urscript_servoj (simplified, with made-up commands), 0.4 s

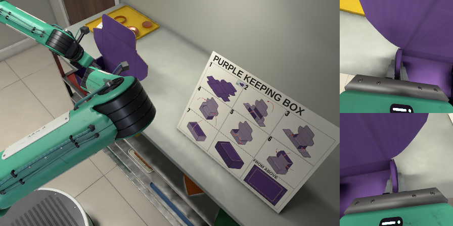R joints 109 19 -127 106 -124 56 -77, 650 -56 27, 61 2 -79, 3 -100 0, 9. L joints 93 39 -104 110 57 -71 82, 640 154 38, 51 1 -86, 4 -100 2, 9. Torso joints 539. Base. Camera 267 -668 802, 43 45 -78, 72 -69 0
right: servoj([1.9042, 0.3230, -2.2121, 1.8499, -2.1679, 0.9777, -1.3507])
right: rq_move(233)
left: servoj([1.6296, 0.6839, -1.8070, 1.9207, 1.0028, -1.2319, 1.4252])
left: rq_move(233)
set_torso([0.539])
set_base([0.000, 0.000, 0.0000])

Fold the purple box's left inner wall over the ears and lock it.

right: servoj([1.8884, 0.3219, -2.2240, 1.8561, -2.2245, 0.9889, -1.3082])
right: rq_move(237)
left: servoj([1.5736, 0.6829, -1.8370, 1.9371, 0.8163, -1.2132, 1.5149])
left: rq_move(236)
set_torso([0.537])
set_base([0.000, 0.000, -0.0003])
